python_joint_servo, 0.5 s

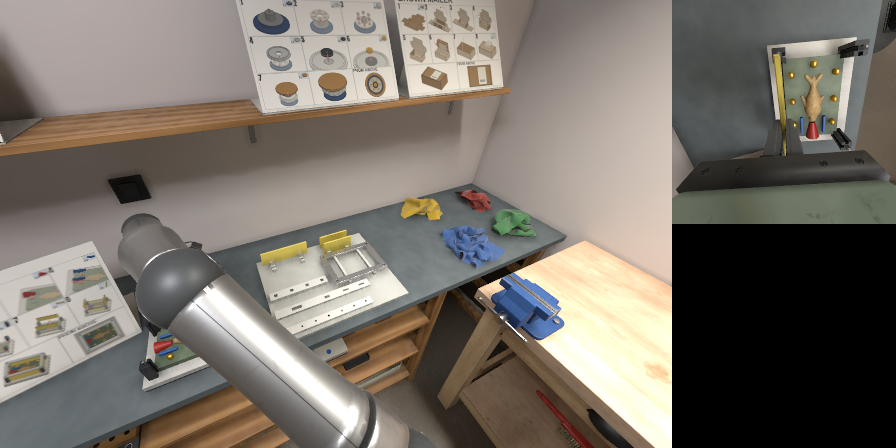R joints -41 51 -24 65 20 68 108, 618 316 1012, 0 1 -100, -100 0 0, 5. Torso joints 579. Base. Camera 12 114 1604, 73 -33 -60, -41 -91 0
arm.servo_j([-0.715, 0.897, -0.415, 1.127, 0.352, 1.179, 1.877])
arm.gripper.move(0.005)
torso.move(0.579)
base.move(0.000, 0.000, 0.000)

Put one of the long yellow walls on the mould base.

arm.servo_j([-0.728, 0.917, -0.438, 1.158, 0.391, 1.134, 1.860])
arm.gripper.move(0.000)
torso.move(0.577)
